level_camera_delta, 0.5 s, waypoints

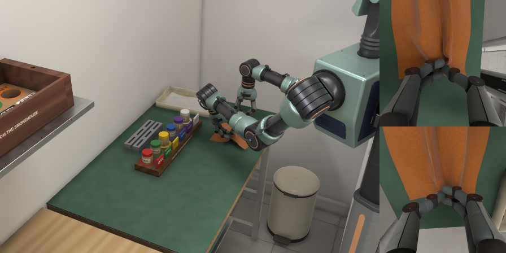R 271 1067 1777, -1 100 0, -90 -1 43, 0, tips 0 -5 142, 12 7 145, -12 5 144. L 188 1065 1609, 43 89 14, 83 -33 -45, 0, tips 0 7 142, 12 -4 145, -12 -6 144. Base. Camera 1106, 1 54 84, 100 -2 0

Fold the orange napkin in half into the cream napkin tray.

R500467500500500499500t500516491i500486494m500487494 L500467500500500500500t500485492i500513493m500512494 B500500500
